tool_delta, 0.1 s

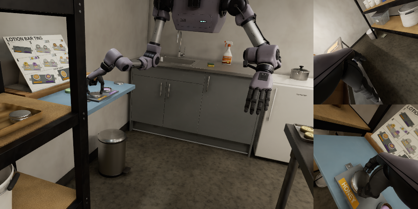R -320 385 1245, 0 100 -1, -99 -1 -12, 53, tips 14 12 124, 23 78 126, 5 81 125, -11 40 66, -27 38 59. L 396 286 870, 0 100 0, 48 0 88, 96, tips 15 12 123, 26 -105 124, 5 -106 125, -16 -106 122, -40 -102 103. Base. Camera 424, 2 33 94, 100 -7 0

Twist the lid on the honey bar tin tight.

R495492518501499510497t502501500i500496500m500500500r500500499l500501500 L499502501500500500500 B500500500
